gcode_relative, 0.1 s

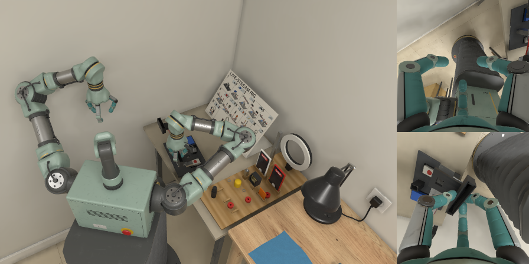R 333 -168 189, 2 -1 -100, -54 84 -2, 14, tips 0 -22 147, 7 7 145, -11 6 144. L 364 170 361, -1 0 -100, 69 -72 -1, 59, tips 0 38 139, 32 -19 139, -32 -19 139. Base. Camera -560 -343 1340, 68 7 -73, 16 -99 6

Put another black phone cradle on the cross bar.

T1 G91 G1 X-0.5 Y0.4 Z-2.1 A-0.1 B-0.3 C0.2 S0.0
T2 G91 G1 X0.0 Y0.0 Z0.0 A0.0 B0.0 C0.0 S59.3
